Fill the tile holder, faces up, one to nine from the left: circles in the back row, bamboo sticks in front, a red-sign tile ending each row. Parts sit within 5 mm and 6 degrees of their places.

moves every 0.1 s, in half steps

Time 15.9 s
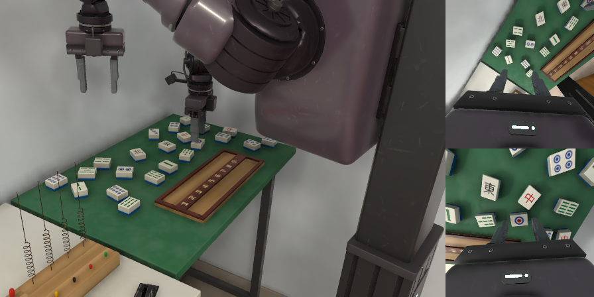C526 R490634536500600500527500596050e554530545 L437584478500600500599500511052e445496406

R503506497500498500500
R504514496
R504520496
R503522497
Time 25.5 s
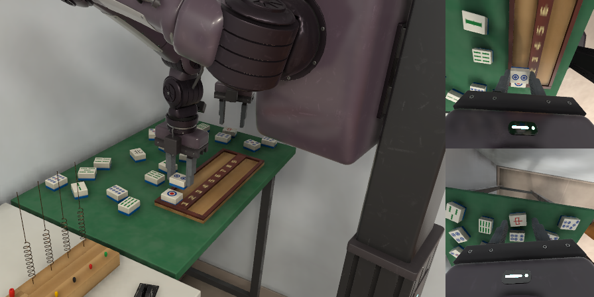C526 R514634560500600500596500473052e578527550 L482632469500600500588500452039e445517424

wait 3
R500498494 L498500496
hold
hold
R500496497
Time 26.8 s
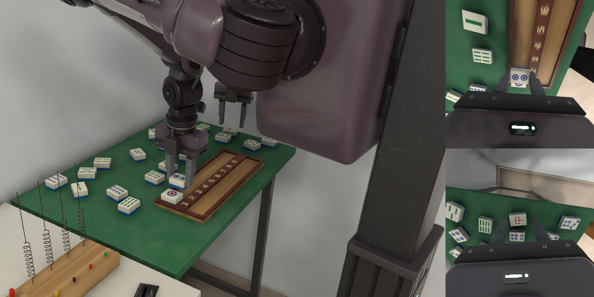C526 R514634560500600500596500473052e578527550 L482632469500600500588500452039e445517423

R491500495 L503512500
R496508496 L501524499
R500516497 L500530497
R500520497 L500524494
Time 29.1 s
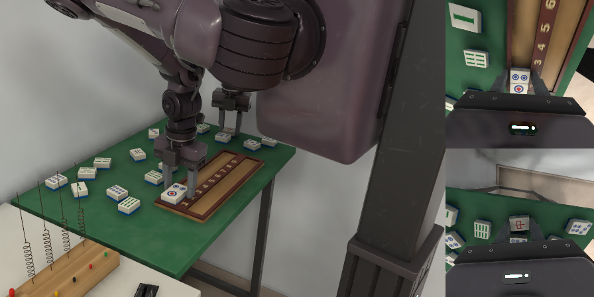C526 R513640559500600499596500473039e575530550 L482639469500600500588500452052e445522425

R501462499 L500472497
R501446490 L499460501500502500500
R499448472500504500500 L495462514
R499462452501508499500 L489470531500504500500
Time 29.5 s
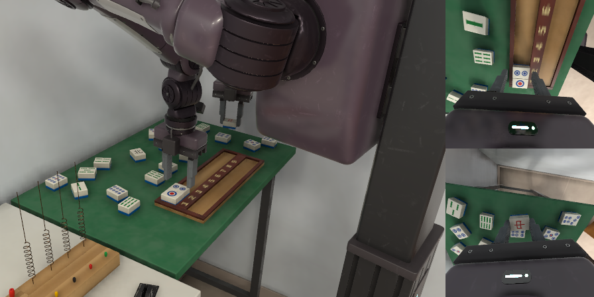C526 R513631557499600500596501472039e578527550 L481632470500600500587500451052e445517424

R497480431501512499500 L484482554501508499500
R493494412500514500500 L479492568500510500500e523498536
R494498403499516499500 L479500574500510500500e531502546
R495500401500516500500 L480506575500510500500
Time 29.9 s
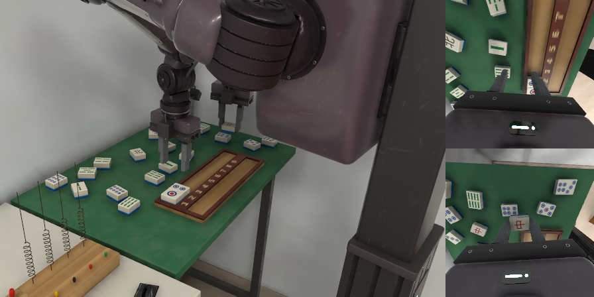C526 R511629539500600500592500462039e577527550 L477630485500600499584500446052e450517431

R497508408500516500500 L482516568501510501500
R497512422499514501500e465508496 L484520557501508501500
R497510445499510501500 L487518540
R496504466 L493510524501502499500
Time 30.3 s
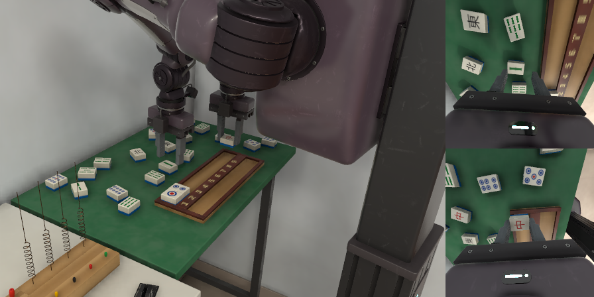C526 R511631524500600500588500453039e571528549 L474633497500600499581500441052e456521439

R500500483 L497502509
R500498494 L499498499501502501500
hold
hold
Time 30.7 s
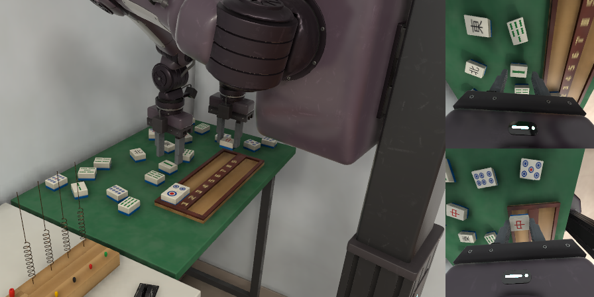C526 R511631521499600500588500452039e570529549 L473634500500600500580500440052e456522440

hold
hold
L500500497
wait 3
R501506496500502500500 L496498499
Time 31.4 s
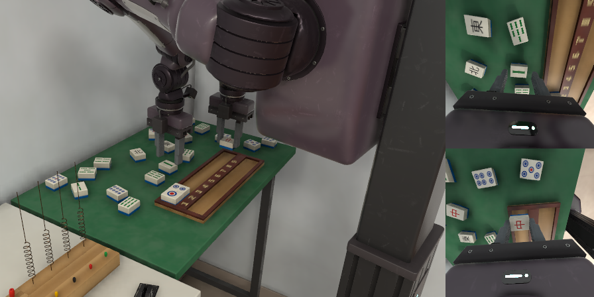C526 R511632521499600500588500452039e570529549 L473634500500600500580500440052e456522440

R501514493 L492500500
R501524496 L494508497500498500500
R501530499 L500518497
R503522500 L501522499
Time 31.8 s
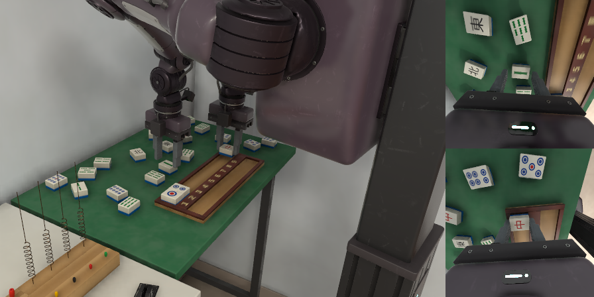C526 R511637521500600499588500452039e569531549 L472637500500600500580500440052e456524440

R504512501 L501522499
R503504503 L500516497
L500510497
L500504497
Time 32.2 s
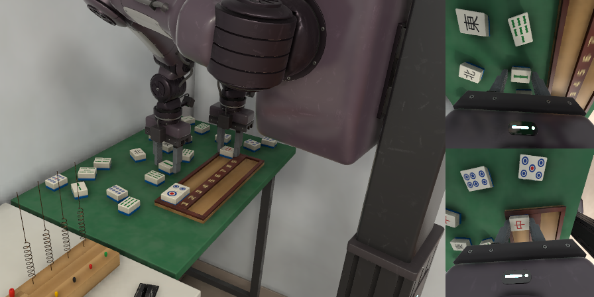C526 R511638521499600499588500452039e569532549 L472640500500600500580500440052e457527441

hold
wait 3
R501500499501500499515 L500498497500500500478
R501500499501500499513
hold
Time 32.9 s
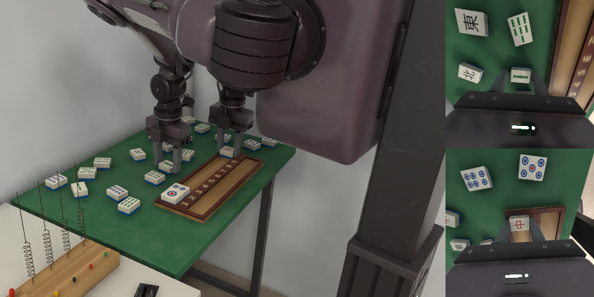C526 R511638521500600500588500452039e569532549 L472641500500600500580500440052e457527441

hold
hold
hold
hold
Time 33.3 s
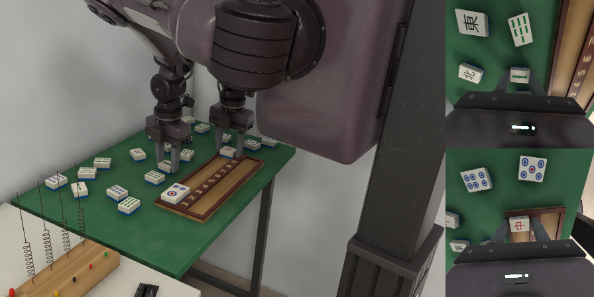C526 R511639522500600500588500452052e569532549 L472641500500600500580500440039e457527441

hold
R500486497 L500484497
R500466497 L500458497e498472496
R489454503500506500500 L505446489e494462489
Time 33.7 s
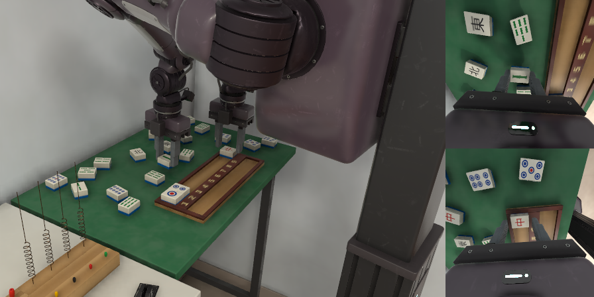C526 R511634522500600500587500451052e570530549 L472635500500600500580500440039e456523440

R472456512500516500500 L514452471500498500500e488464480
R448470525500528500500 L523468450500496500500
R422486538500538500500 L531484433500494500500
R403496546500546500500 L537496419500494500500
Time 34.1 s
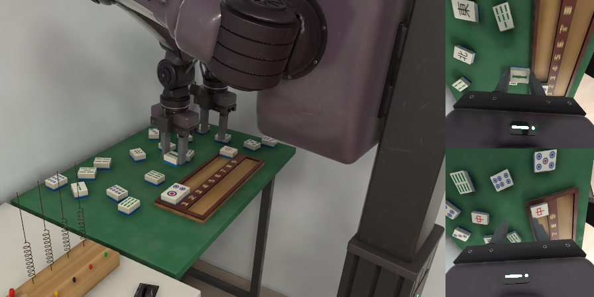C526 R497629529500600499573500432052e563529548 L477629488499600500582501443039e452517433

R395498549500552500500e412508476 L541500409499492499500e472490460
R394498553500554500500e409508468 L545498404499492499500
R392498555501554501500 L546498406500492500500
R401504549501552501500 L543502411500492500500
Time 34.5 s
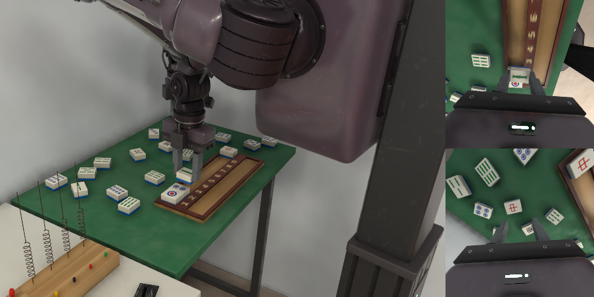C526 R473629541500600499539499408052e544531541 L487629468500600500586501449039e446515425

R413518544503546500500e401528436 L538510420499494499500
R429522537503538500500e408526428 L530514434499494499500
R447518527501526501500e426530432 L522510454
R468510516501516501500 L516506471500498500500
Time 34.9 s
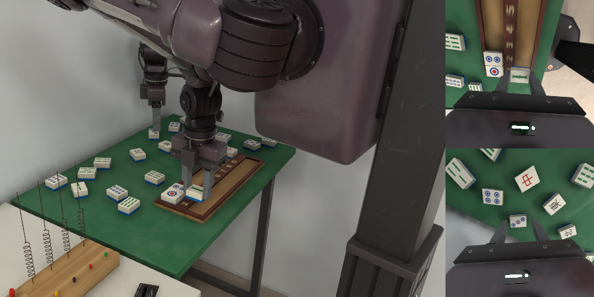C526 R459633548501600499515499401052e526537527 L492631456500600500588500452039e444518422

R490504507 L508502486
hold
hold
hold
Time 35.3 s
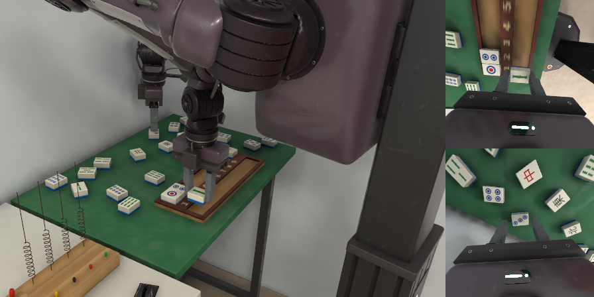C526 R457634549500600500513500401052e523538524 L493632454500600500588500452039e444518422

hold
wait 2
R506498497 L503500500
R508498497
hold
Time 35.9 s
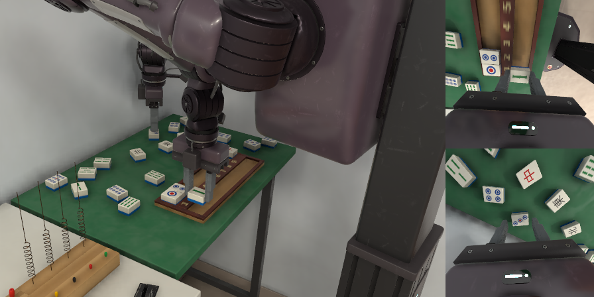C526 R457634549500600500513500401052e524538525 L493632454500600500588500452039e444519422

hold
hold
hold
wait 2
R500498497 L503504497
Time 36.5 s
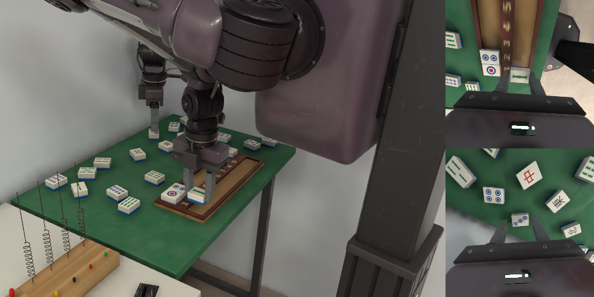C526 R457634549500600500513500401052e524538525 L493632454500600500588500452039e444519422

R498500496 L503512497
R500508494 L501524496
R503518497 L500530497
R503522497 L500524494
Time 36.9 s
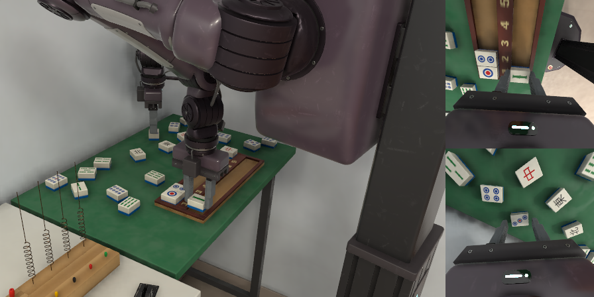C526 R457636549500600500513500401052e522540523 L493637454500600500588500452039e444522423

R504520498 L500512494
R506516497 L500504494
R506510497
R506504497
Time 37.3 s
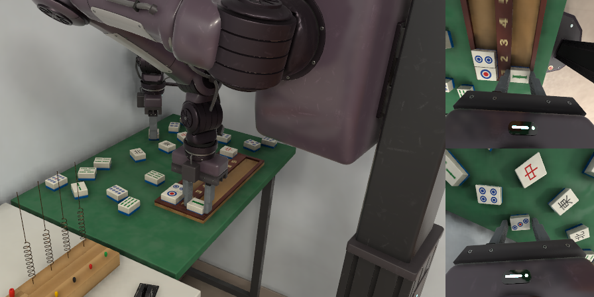C526 R456640549500600500513500401052e521543520 L493639453500600500588500452039e443524423

hold
hold
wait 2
R504498496500500500478 L500500497500500500514
L500500497500500500513
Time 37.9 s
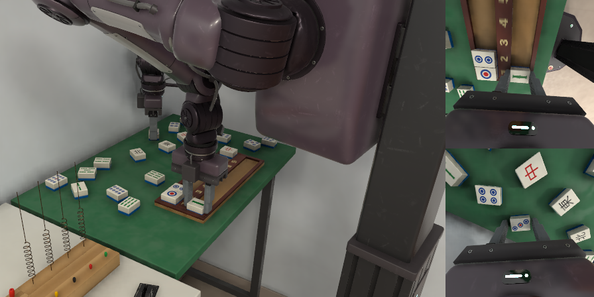C526 R456641549500600500513500401052e521544520 L493639453500600500588500452039e443524422

hold
hold
hold
R506496497
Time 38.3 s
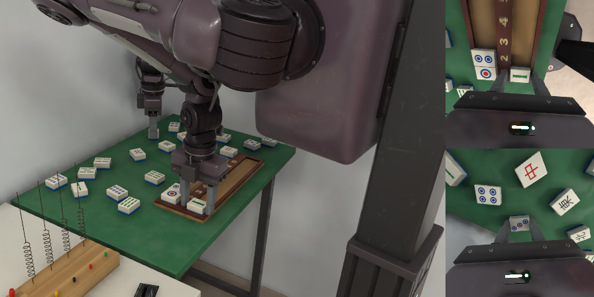C526 R456641549500600500513500401039e521544520 L493639453500600500588500452052e443524422

L503500500
hold
R506482497 L501488499e503486500
R506458497 L501466499
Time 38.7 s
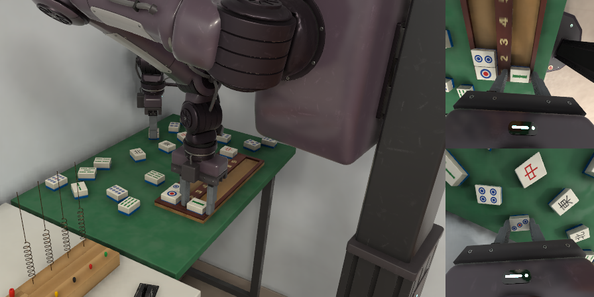C526 R456639549500600500513500401039e521543521 L493638453500600500588500452052e444522423

R511444486500496500500 L492456500500504500500
R519448463500488500500 L472458506500508500500
R528466436500478500500 L448470511500514500500
R536484410500468500500e536472535 L421486516500520500500
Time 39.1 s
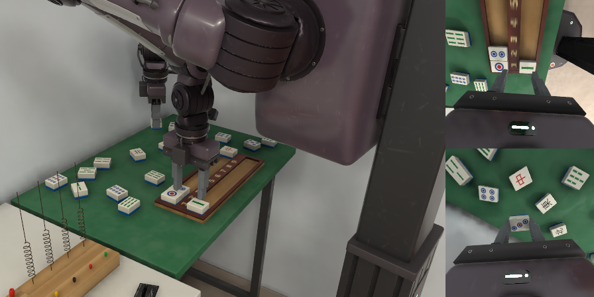C526 R460629541500600500522500402039e529534530 L486629455500600500584500446052e442515416

R544496390500460500500e530480526 L401496519500524500500e479502447
R548500380499458499500e522488518 L393498522500526500500e475526443
R550500376499456499500e510494507 L389500521500528500500e482522455
R547498376499454499500e499496499 L389500521501528501500e494504477
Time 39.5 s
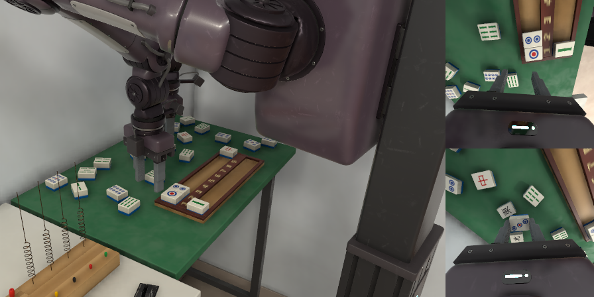C526 R470629516500600501552501414039e535530535 L463629460501600500572499431052e437517404

R550498376499454499500e489496492 L389498523500528503500e495506487
R551500377499456499500e481498485 L390498525500530503500e494518492
R547502384500458500500 L396506522501528501500
R542508396500462500500 L404518519501524501500e499528516
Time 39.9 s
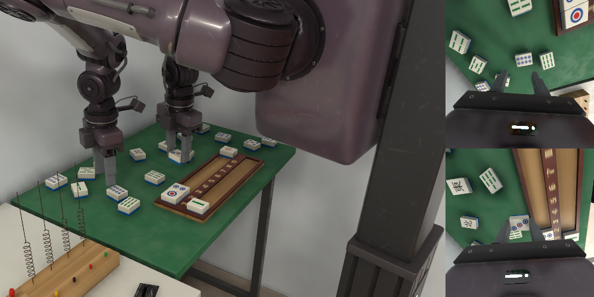C526 R480629489500600500578501437039e531530533 L438630465500600500556500417052e436519402

R536512416499470499500 L424522516500520500500e500528520
R526510441499478499500 L449518512500514500500e502526521
R516506466500488500500 L472510509500508503500e500520511
R510502484499496501500
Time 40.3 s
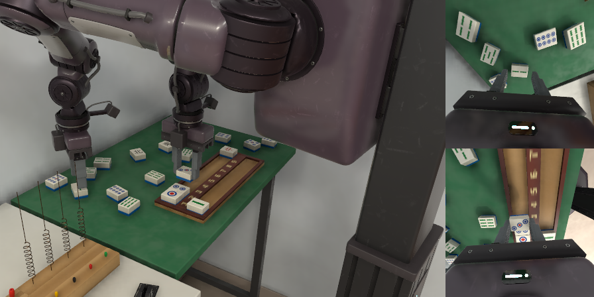C526 R485631475500600500587500451039e526531528 L425634468500600500546500411052e436524405

L501500499
hold
R501498501500500500500
hold
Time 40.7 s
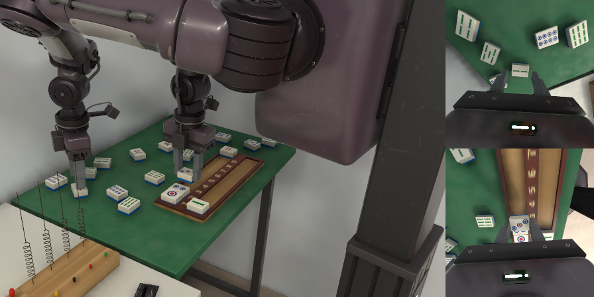C526 R486632475500600500588500452039e527532528 L425634467500600500546500411052e436525405

hold
hold
hold
R500500503 L504496501
hold
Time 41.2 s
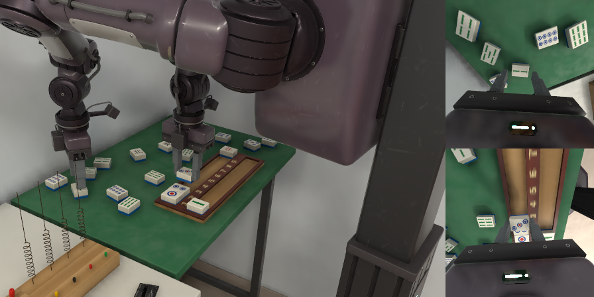C526 R485632475500600500588500452039e527532528 L425634468500600500546500411052e436525405

hold
hold
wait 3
R504504498 L503510500
R504514498 L503520500
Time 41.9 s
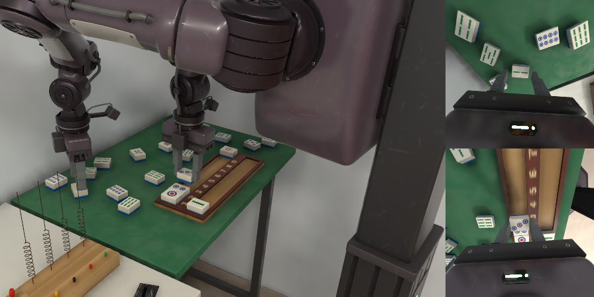C526 R486633475500600500588500452039e527532528 L425636468500600500546500411052e436525405

R504524498 L503522500
R503530500 L503522500
R500524497 L503518500
R498512493 L501510499
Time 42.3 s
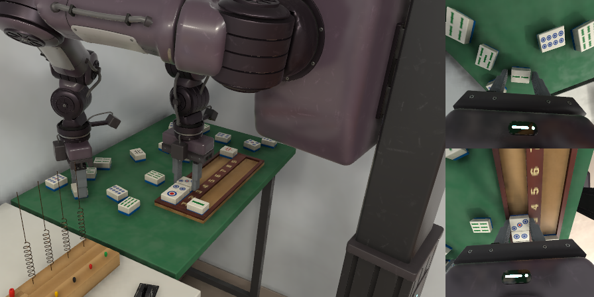C526 R486638475500600500588500452039e526536527 L425640468500600500546500411052e436528407

R500504494 L501504499
hold
hold
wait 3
R501498499500500500514 L501498499500500500478
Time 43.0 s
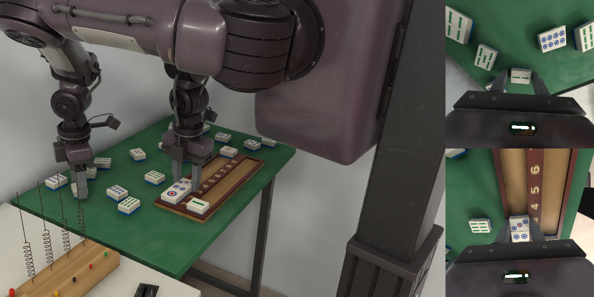C526 R485639475500600500588500452039e525536527 L425641468500600500546500411052e436529407

R501498499500500500513
hold
hold
R501500499
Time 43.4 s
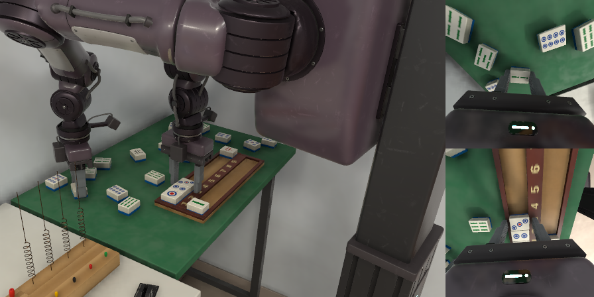C526 R485639474500600500588500452052e525536526 L425641468500600500546500411039e436529407

L503498500
R503496500 L503494500
R503476500 L503470500
R503458506500498500500 L506448500
